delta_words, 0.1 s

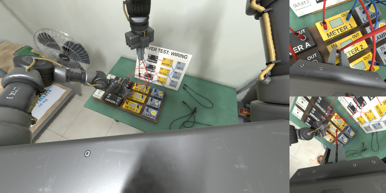R -20 323 404, 0 100 0, 83 0 55, 3. L -104 656 399, 46 84 28, 51 1 -86, 12. Base. Camera 729, 0 87 49, 100 0 0

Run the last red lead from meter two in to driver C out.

R down 1 away 1 tipaway 0 close 3 L left 1 down 11 near 1 tipnear 1 close 12 B500500500
